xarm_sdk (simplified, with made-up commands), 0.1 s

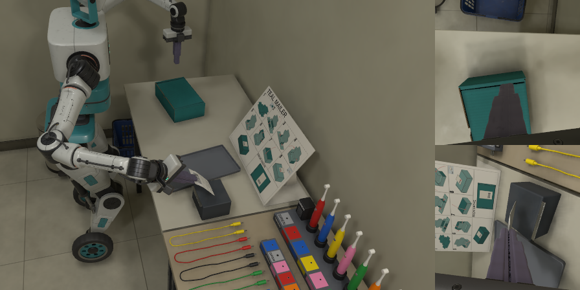R 381 -614 987, 71 34 -62, -64 -7 -77, 0. L 465 203 971, 0 0 -100, 97 25 0, 0. Base. Camera 138 -1569 1997, 24 72 -65, 97 -24 9
right.set_servo_cartesian([381.0, -613.6, 987.0, -129.1, 9.5, -72.0])
right.set_gripper_position(2)
left.set_servo_cartesian([465.3, 202.6, 971.3, -179.8, 0.0, 104.2])
left.set_gripper_position(0)
base.move(0.0, 0.0, 0.0)

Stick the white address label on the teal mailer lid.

right.set_servo_cartesian([380.6, -613.1, 986.3, -129.1, 9.5, -72.1])
left.set_servo_cartesian([465.4, 203.0, 971.1, -179.8, 0.0, 104.3])
left.set_gripper_position(2)
